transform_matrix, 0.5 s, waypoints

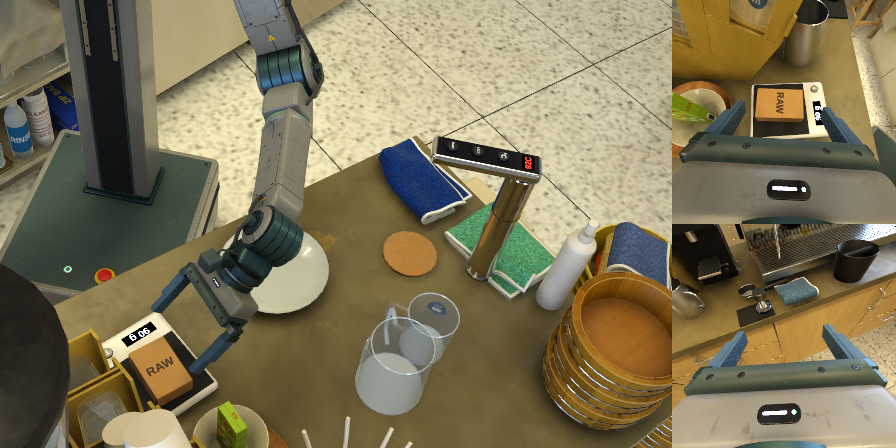R 701 -251 168, 77 39 -50, 44 -90 -2, 110. L 654 363 105, 51 -53 -68, -73 -68 -3, 110. Camera 1280 550 1214, -63 1 -78, -15 98 13
right matrix: 0.457 0.441 0.773 0.701 0.204 -0.897 0.391 -0.251 0.866 -0.021 -0.500 0.168; gripper: 0.110
left matrix: 0.448 -0.735 0.510 0.654 -0.514 -0.678 -0.526 0.363 0.732 -0.027 -0.681 0.105; gripper: 0.110

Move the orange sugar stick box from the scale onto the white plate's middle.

right matrix: 0.455 0.441 0.773 0.701 0.203 -0.897 0.392 -0.251 0.867 -0.021 -0.498 0.168
left matrix: 0.468 -0.705 0.532 0.688 -0.466 -0.709 -0.530 0.342 0.751 0.000 -0.660 0.045
